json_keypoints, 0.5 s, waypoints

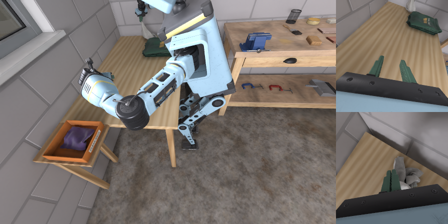R 554 -744 995, 35 -34 -87, -69 -72 0, 2. L 518 195 1003, 15 -80 -58, -98 -18 0, 45. Base. Camera 49 820 1481, 14 -62 -77, -99 -12 -8
{"right": {"points": [511.4, -702.7, 1099.9, 561.2, -735.8, 995.3, 546.3, -751.3, 995.3]}, "left": {"points": [499.9, 291.7, 1072.5, 485.8, 189.4, 1003.3, 549.6, 201.1, 1003.4]}, "base": [0.0, 0.0, 0.000]}

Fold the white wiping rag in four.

{"right": {"points": [515.1, -703.2, 1181.5, 560.9, -736.6, 1075.3, 546.6, -750.5, 1075.3]}, "left": {"points": [498.8, 291.5, 1073.0, 485.0, 190.0, 1002.6, 548.8, 201.7, 1003.1]}, "base": [0.3, 0.0, 0.000]}
